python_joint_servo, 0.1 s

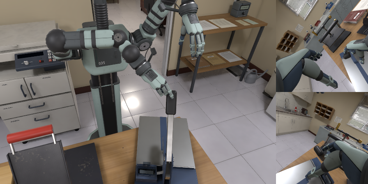R joints 123 6 82 85 52 6 -5, 546 142 325, 8 47 -88, 97 15 17, 52, tips 12 -7 104, 12 78 106, 5 36 63, -9 33 55. L joints 160 22 50 69 77 -38 -49, 517 224 487, 0 0 -100, -100 0 0, 81, tips 13 10 103, 18 -89 104, 3 -89 105, -11 -90 102. Torso joints 782. Camera 1079 -165 812, -73 26 -63, 33 94 1
right.servo_j([2.152, 0.097, 1.434, 1.476, 0.907, 0.113, -0.090])
right.gripper.move(0.052)
right.move_thumb(0.012, -0.007, 0.104)
right.move_index(0.012, 0.078, 0.106)
right.move_middle(0.005, 0.036, 0.063)
right.move_ring(-0.009, 0.033, 0.055)
left.servo_j([2.789, 0.380, 0.868, 1.203, 1.337, -0.655, -0.860])
left.gripper.move(0.081)
left.move_thumb(0.013, 0.010, 0.103)
left.move_index(0.018, -0.089, 0.104)
left.move_middle(0.003, -0.089, 0.105)
left.move_ring(-0.011, -0.090, 0.102)
torso.move(0.782)

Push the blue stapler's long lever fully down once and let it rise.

right.servo_j([2.167, 0.104, 1.419, 1.381, 0.882, 0.052, -0.163])
right.gripper.move(0.051)
right.move_thumb(0.012, -0.006, 0.104)
right.move_index(0.013, 0.078, 0.106)
right.move_middle(0.005, 0.036, 0.062)
left.servo_j([2.791, 0.381, 0.869, 1.206, 1.337, -0.655, -0.859])
